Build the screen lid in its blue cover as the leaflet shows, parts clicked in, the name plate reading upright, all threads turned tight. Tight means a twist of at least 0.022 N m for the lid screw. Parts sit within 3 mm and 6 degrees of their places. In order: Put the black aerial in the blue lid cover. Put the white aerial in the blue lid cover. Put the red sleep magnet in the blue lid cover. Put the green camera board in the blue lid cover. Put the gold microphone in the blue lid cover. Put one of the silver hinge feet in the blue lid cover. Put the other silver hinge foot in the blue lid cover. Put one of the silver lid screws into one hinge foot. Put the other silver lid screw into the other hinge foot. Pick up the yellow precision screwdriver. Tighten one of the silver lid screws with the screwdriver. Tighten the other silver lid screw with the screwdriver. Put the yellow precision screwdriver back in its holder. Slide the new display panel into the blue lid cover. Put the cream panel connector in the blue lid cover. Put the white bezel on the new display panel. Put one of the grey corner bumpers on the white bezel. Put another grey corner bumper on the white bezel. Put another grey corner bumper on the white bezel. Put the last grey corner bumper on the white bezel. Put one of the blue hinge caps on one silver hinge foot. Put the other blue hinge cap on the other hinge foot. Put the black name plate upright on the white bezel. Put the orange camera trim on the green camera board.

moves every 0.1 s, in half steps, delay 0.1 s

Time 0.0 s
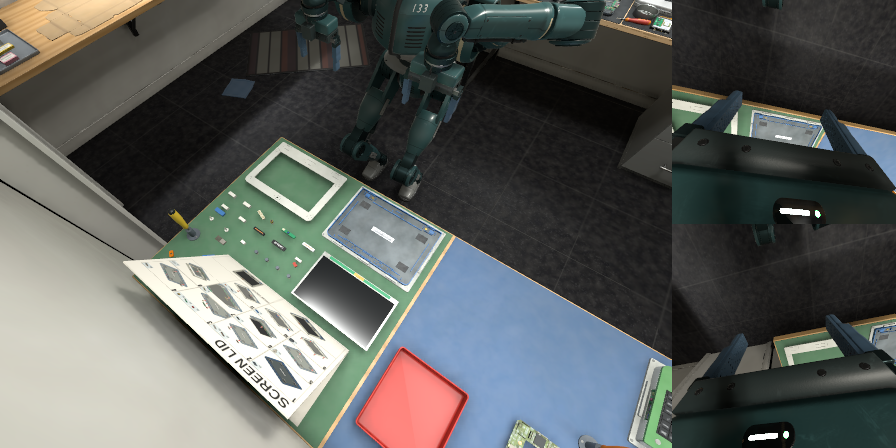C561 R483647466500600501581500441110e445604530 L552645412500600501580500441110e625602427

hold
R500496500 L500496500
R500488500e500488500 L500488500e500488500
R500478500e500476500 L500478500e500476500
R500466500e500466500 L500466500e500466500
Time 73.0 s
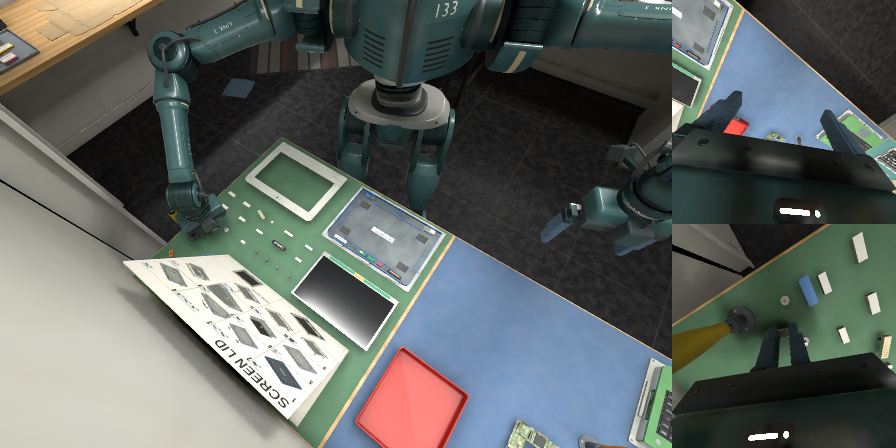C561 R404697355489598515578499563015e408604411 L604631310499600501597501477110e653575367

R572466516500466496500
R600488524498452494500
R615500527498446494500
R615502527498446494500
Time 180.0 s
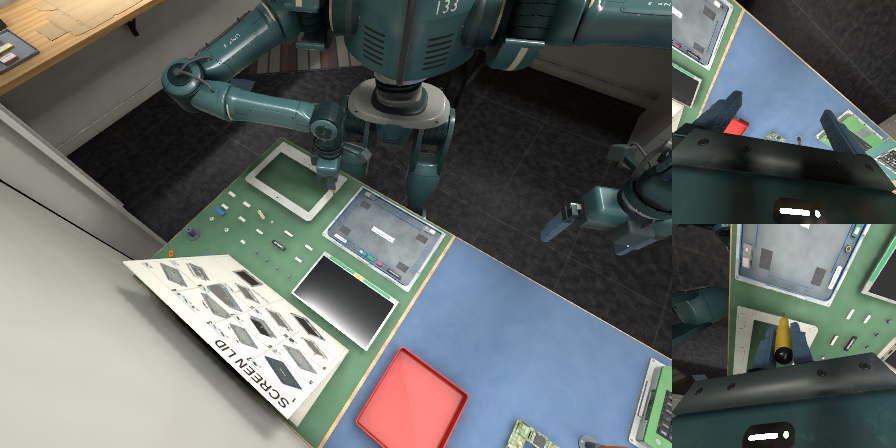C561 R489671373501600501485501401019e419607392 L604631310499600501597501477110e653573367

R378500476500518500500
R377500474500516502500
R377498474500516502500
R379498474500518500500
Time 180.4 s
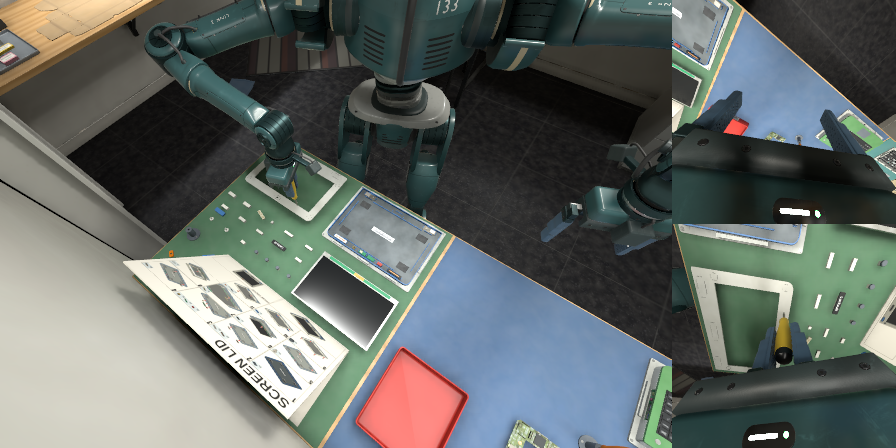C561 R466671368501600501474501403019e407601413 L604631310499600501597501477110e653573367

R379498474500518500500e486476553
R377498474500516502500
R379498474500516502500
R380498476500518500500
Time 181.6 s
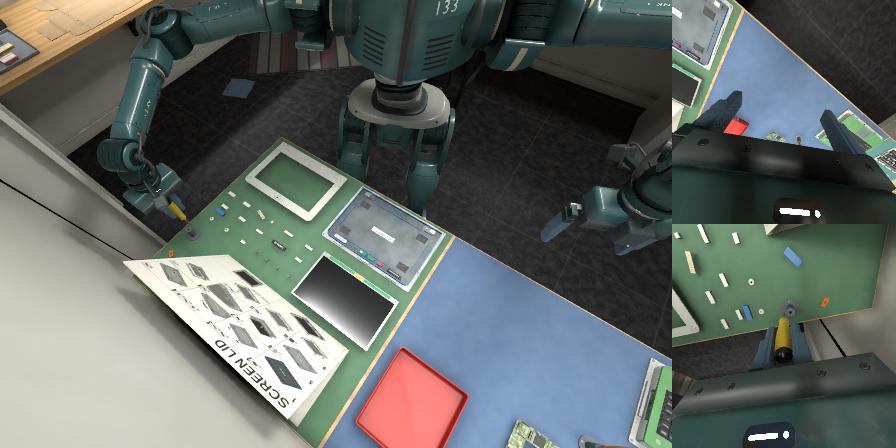C561 R392670352502600500442501419019e404598424 L604631310499600500597501477110e653573367

R492514497
hold
hold
hold
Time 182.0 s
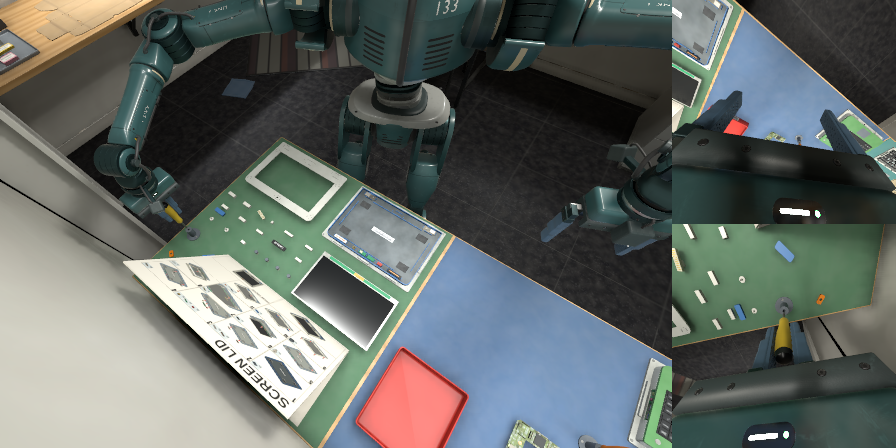C561 R388673351501600500441501420019e405599422 L604631310499600501597501477110e653573367

R500500500
R500504500
R500508500
R500510500
R500510500
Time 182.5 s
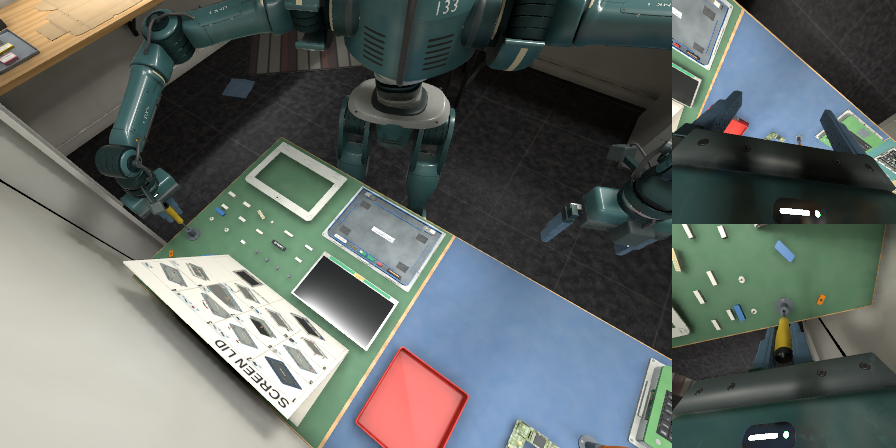C561 R388674351501600500441501420019e405599422 L604631310499600501597501477110e653573367

R500510500
R500510500
R500512500
R500512500
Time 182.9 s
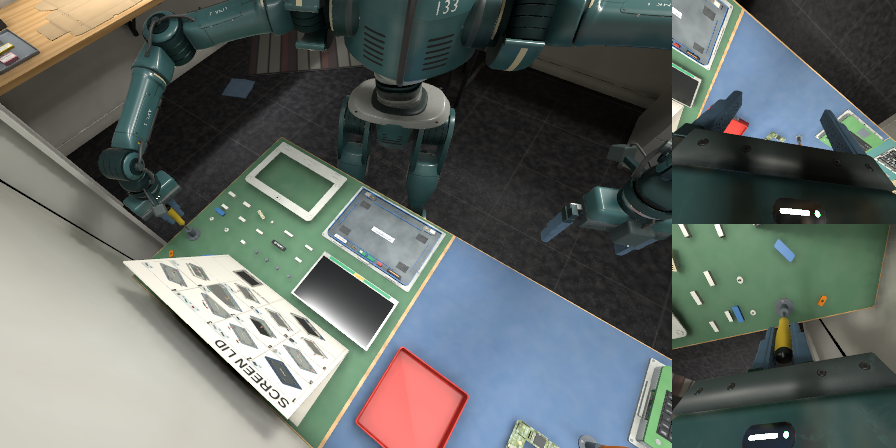C561 R388676351501600500441501420019e405600421 L604631310499600501597501477110e653573367

R500510500
R500508500
R500510500
R500510500
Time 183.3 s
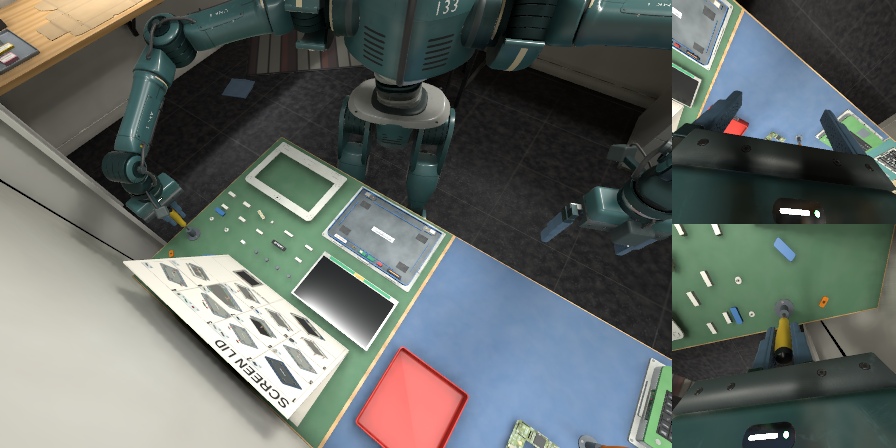C561 R388679351501600500441501420019e405601421 L604631310499600501597501477110e653573367

R500510500
R500510500
R500510500
R500508500
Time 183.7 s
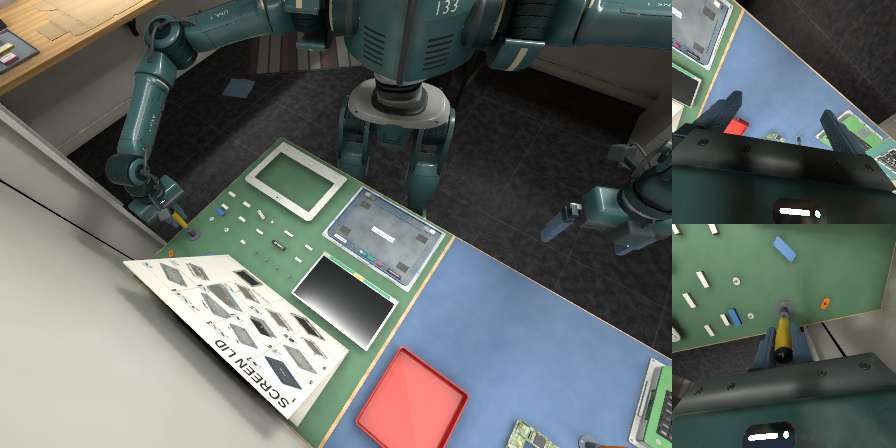C561 R388681351501600500441501420019e405601420 L604631310499600501597501477110e653573367

hold
hold
hold
R500500500498500500515
hold
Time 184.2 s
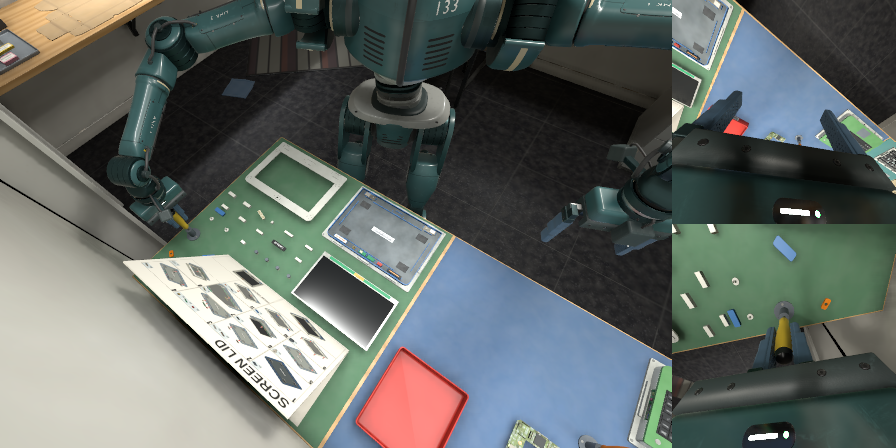C561 R388682351501600500441501420019e405602420 L604631310499600501597501477110e653573367

hold
hold
hold
hold
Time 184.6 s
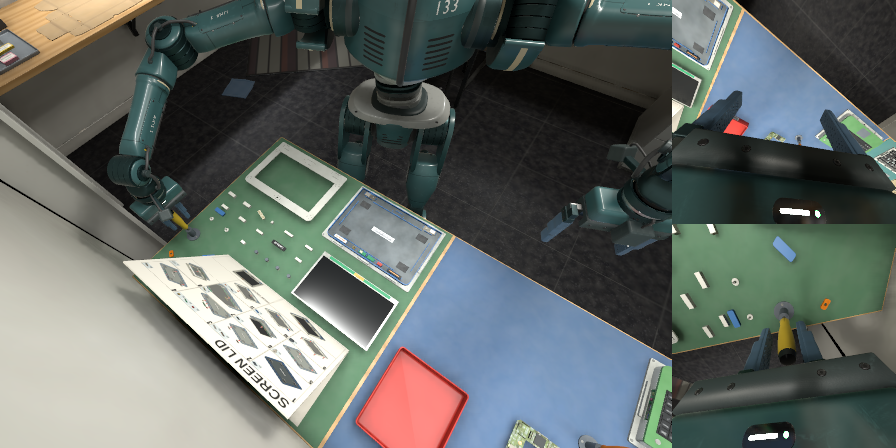C561 R388682351501600500441500420034e405602420 L604631310499600501597501477110e653573367

R500474500e497500508 Le500510502
R500444500
R500416500
R500404500
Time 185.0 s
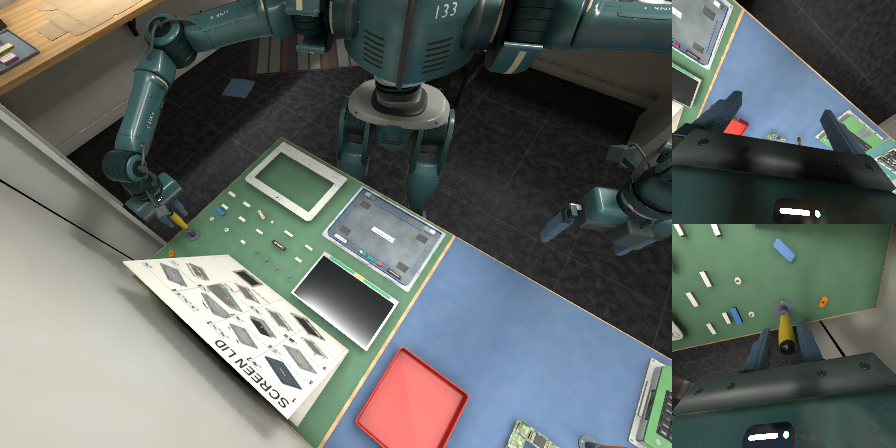C561 R388676351501600500441500420034e405601422 L604631310499600501597501477110e653575367

R500424500
R500452500
R500480500502500500500
hold
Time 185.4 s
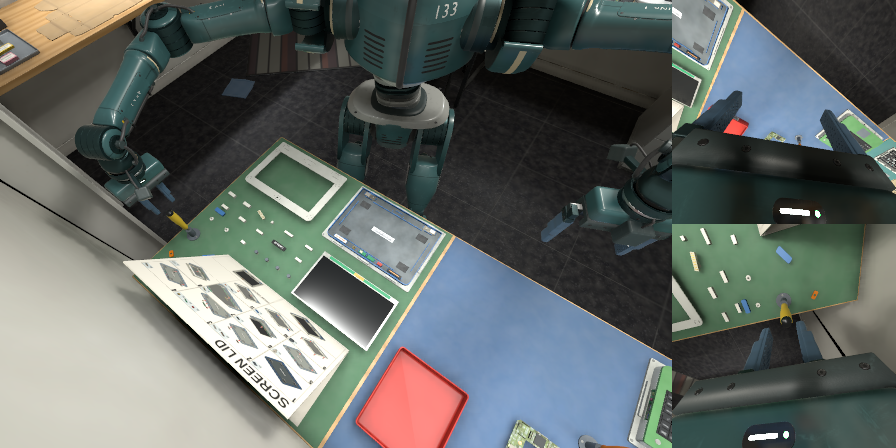C561 R388660351501600499441500420034e404597425 L604631310499600500597501477110e653574367

hold
hold
B503501495
R500500500 B510503482
B517504467
